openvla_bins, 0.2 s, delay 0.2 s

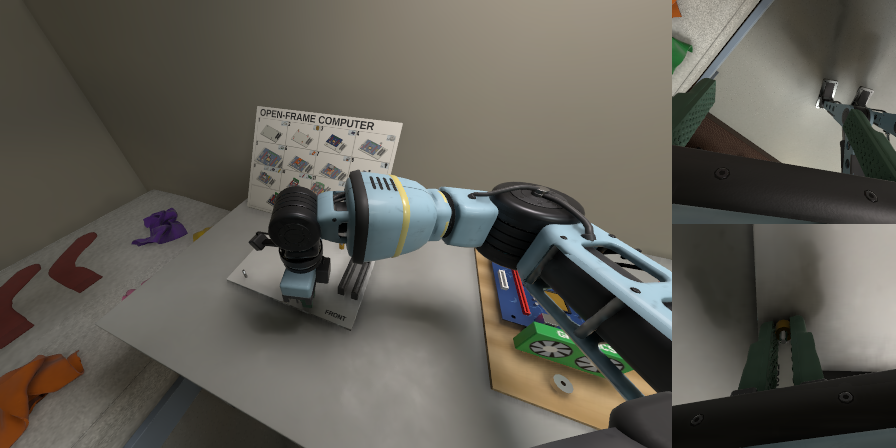R -55 149 454, 0 75 66, 13 -65 75, 12. L -491 217 260, 0 76 65, 99 -11 13, 110. Base. Camera 437, 0 -75 -66

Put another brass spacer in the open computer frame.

128 128 128 128 128 128 52 128 128 128 128 128 128 255 128 128 128
